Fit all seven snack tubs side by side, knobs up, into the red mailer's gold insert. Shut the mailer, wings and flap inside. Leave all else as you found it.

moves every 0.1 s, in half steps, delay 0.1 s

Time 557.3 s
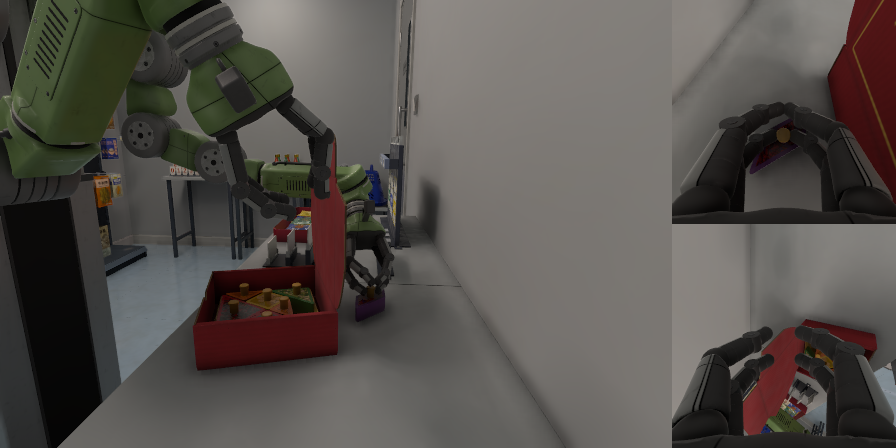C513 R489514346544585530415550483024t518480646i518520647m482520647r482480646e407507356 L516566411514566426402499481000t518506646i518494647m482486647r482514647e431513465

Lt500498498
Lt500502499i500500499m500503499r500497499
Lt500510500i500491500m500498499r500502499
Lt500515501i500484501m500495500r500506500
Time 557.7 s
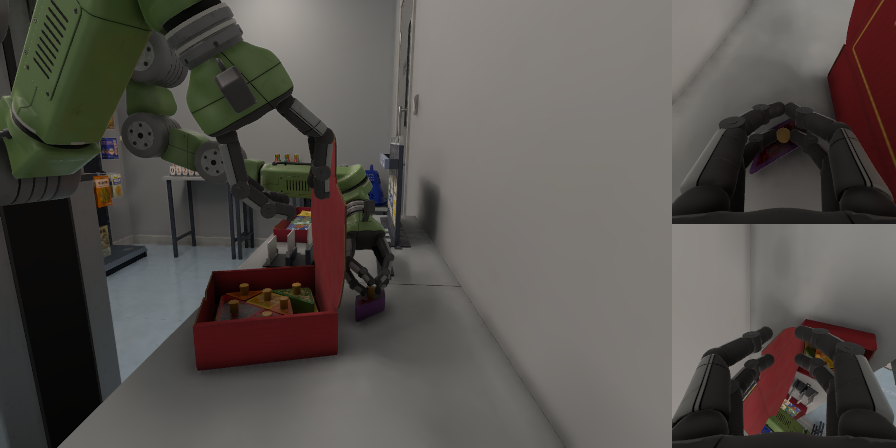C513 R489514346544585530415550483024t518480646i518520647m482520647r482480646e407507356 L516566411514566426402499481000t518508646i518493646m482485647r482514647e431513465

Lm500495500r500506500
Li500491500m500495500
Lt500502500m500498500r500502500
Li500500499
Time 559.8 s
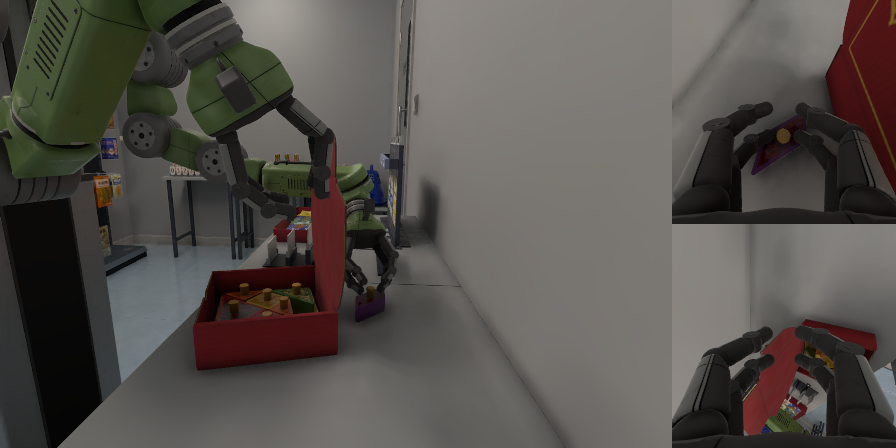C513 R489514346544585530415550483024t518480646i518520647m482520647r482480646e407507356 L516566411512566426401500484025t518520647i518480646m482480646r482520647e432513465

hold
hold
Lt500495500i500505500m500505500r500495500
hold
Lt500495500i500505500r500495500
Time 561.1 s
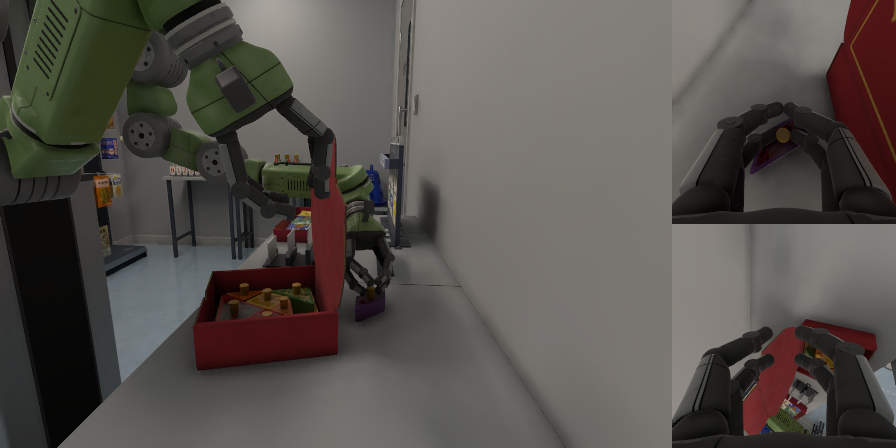C513 R489514346544585530415550483024t518480646i518520647m482520647r482480646e407507356 L516566410513566426401500484000t518506647i518492647m482484647r482515647e432513465

L510474500t500495497i500507496m500510496r500490496
L536466497t500497498i500504497m500507498r500494498
L568472493m500506498
L588486493500492500500
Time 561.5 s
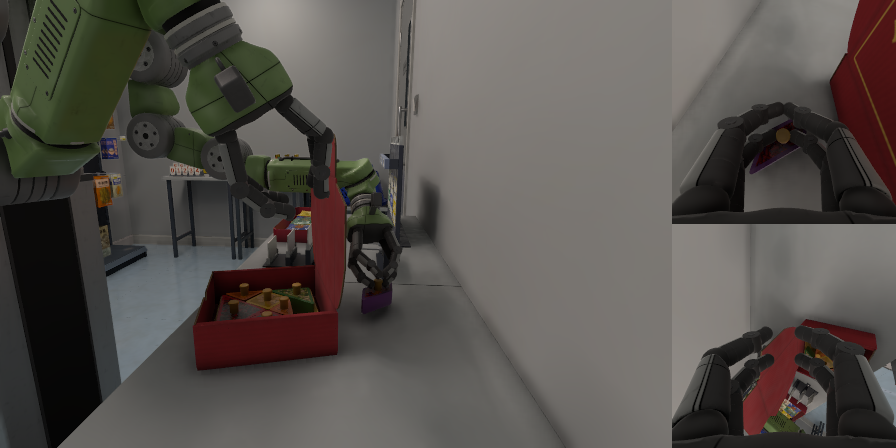C513 R489514346544585530415550483024t518480646i518520647m482520647r482480646e407507356 L521562410512566426401500484000t518505646i518493646m482485647r482513646e435511464

L591502494500480500500t500498499
L571518496500476498500
L540526498502482498500
L515524501502488498500
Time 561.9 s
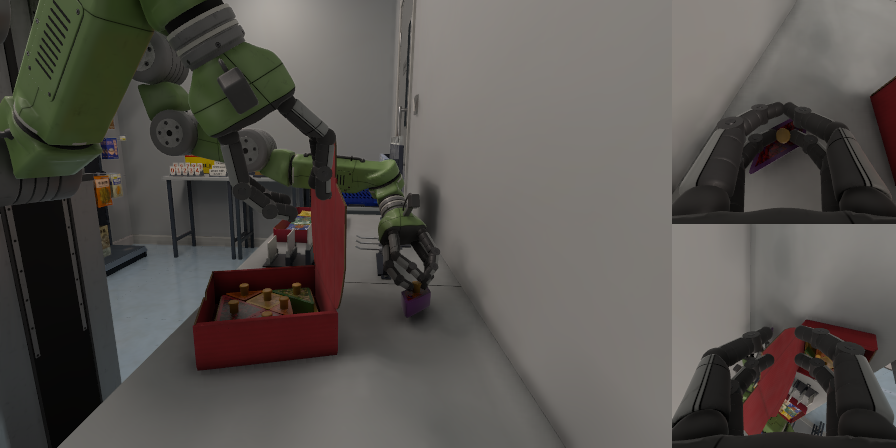C513 R490514346544585530415550483024t518480646i518520647m482520647r482480646e407507356 L539564409521565427404500473000t518506646i518493646m482485647r482514647e449506462

L502512502
hold
hold
hold
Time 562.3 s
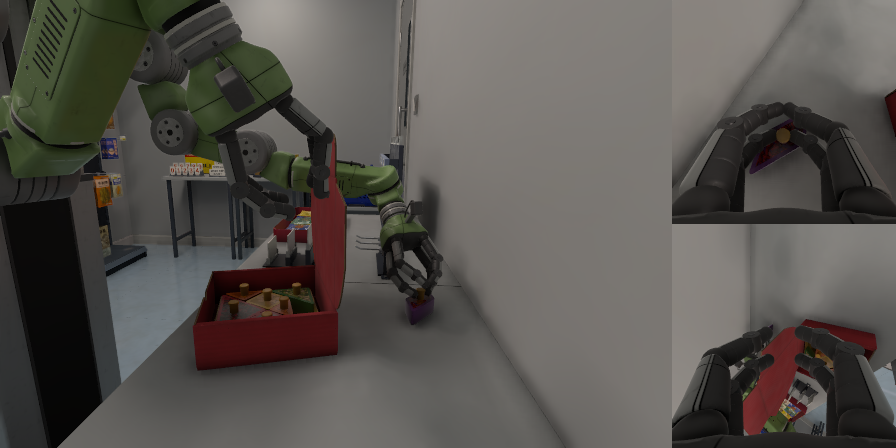C513 R489514346544585530415550483024t518480646i518520647m482520647r482480646e407507356 L540566409524566428405501469000t518506646i518493646m482485647r482514647e450507462

hold
hold
hold
Lt500502500i500500499m500503499r500497499
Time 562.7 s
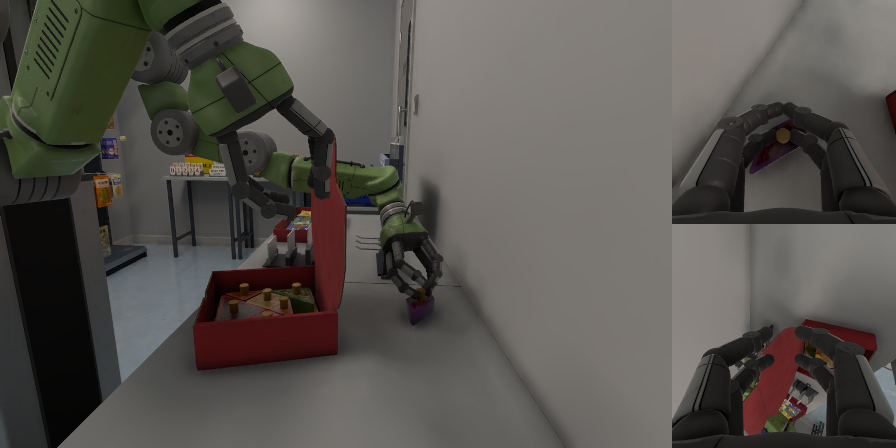C513 R489514346544585530415550483024t518480646i518520647m482520647r482480646e407507356 L540566409524566428405501469000t518506646i518493646m482485647r482514647e450507462

Lt500509500i500493500m500498499r500502499
Lt500513500i500488501m500495500r500506500
Lt500512500i500488501m500495500r500506500
hold
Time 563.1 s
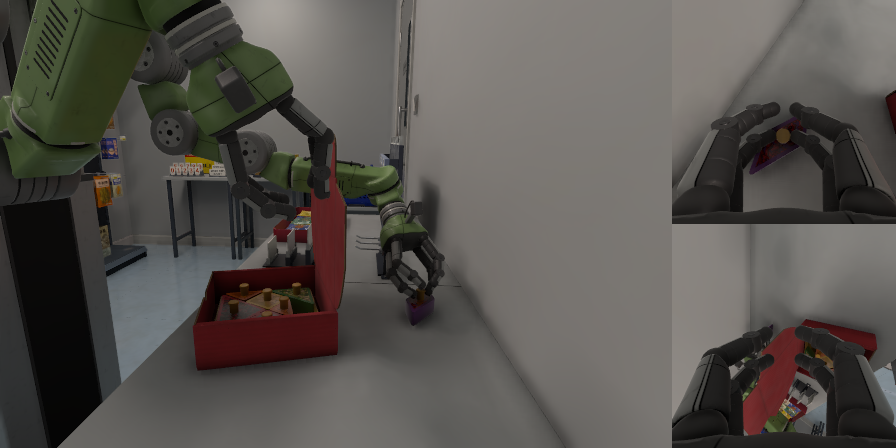C513 R489514346544585530415550483024t518480646i518520647m482520647r482480646e407507356 L540566409524566428405501469014t518516646i518485646m482482646r482517646e450507462

L498498500
hold
L498496500
L498480500
L500462500
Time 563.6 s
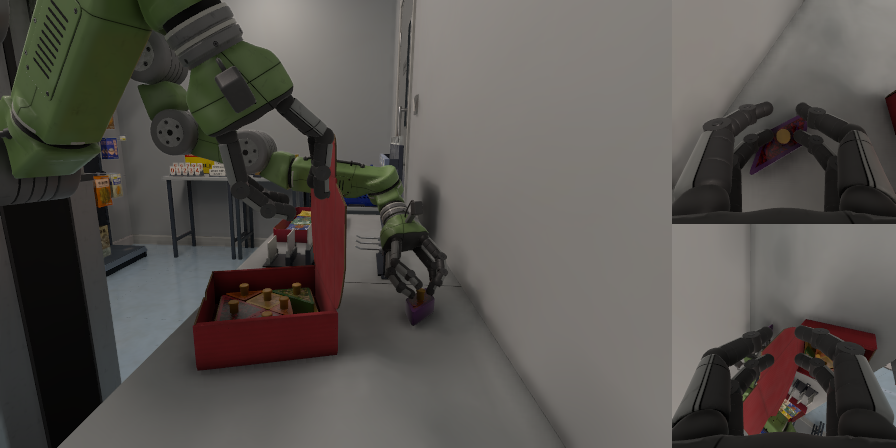C513 R489514346544585530415550483024t518480646i518520647m482520647r482480646e407507356 L540566409524566428405501469025t518520646i518480646m482480647r482520647e450507462

L504452497
L505458495
L500482500500502500500
L493508505500504502500
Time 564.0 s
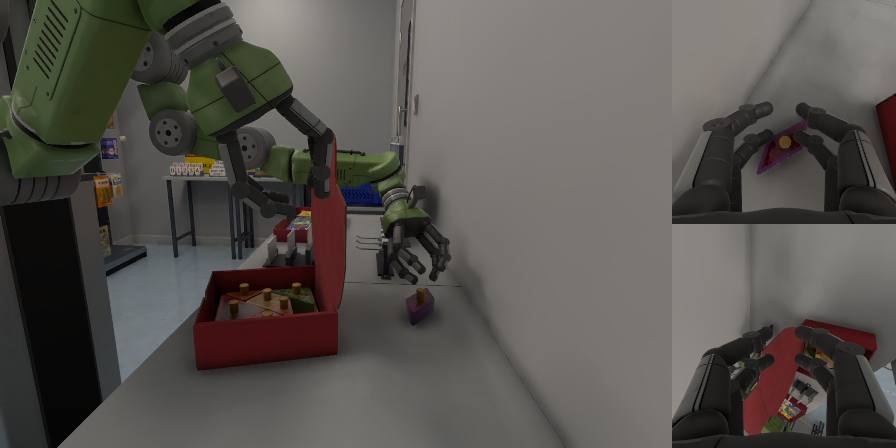C513 R489514346544585530415550483024t518480646i518520647m482520647r482480646e407507356 L541559408524566428405501469025t518520646i518480646m482480647r482520647e450505462

hold
L495504503500502500500
L496500503
hold
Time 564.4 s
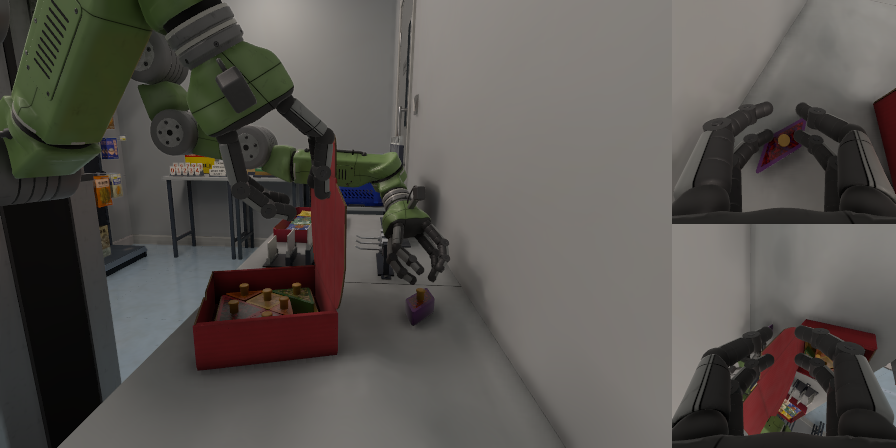C513 R490514346544585530415550483024t518480646i518520647m482520647r482480646e407507356 L540559409522566428404500471025t518520646i518480646m482480647r482520647e450505462

L498500500
L496512501
L496526503
L498532502
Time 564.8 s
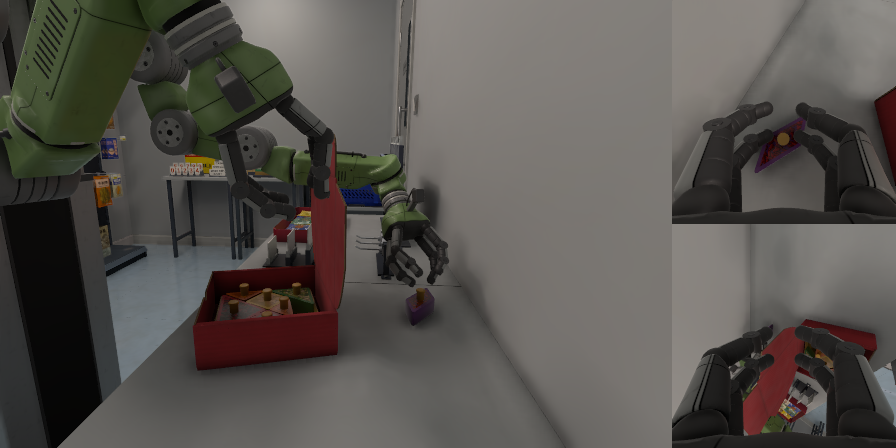C513 R489514346544585530415550483024t518480646i518520647m482520647r482480646e407507356 L540561409522566428404500471025t518520646i518480646m482480647r482520647e450505462

L498528502
L498516500
hold
hold
